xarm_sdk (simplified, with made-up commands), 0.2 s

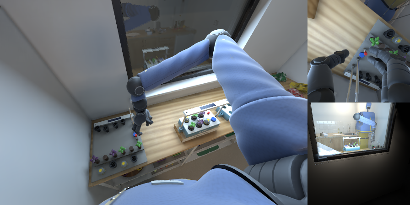R 518 -29 213, 0 0 -100, -58 82 0, 55, tips 0 -39 176, 15 38 178, -15 38 178. Base. Camera 136 -22 884, 66 -14 -74, -21 -98 0
arm.set_servo_cartesian([517.8, -28.6, 213.2, -179.9, -0.1, -144.6])
arm.set_gripper_position(305)
arm.move_thumb(0.0, -39.2, 176.5)
arm.move_index(15.2, 38.1, 178.1)
arm.move_middle(-15.2, 37.6, 178.4)
base.move(0.0, 0.0, 0.0)

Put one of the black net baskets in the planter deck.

arm.set_servo_cartesian([484.5, 29.3, 205.1, -180.3, 0.2, -149.6])
arm.set_gripper_position(303)
arm.move_thumb(0.0, -39.3, 176.4)
arm.move_index(15.2, 37.7, 178.0)
arm.move_middle(-15.2, 37.7, 178.3)
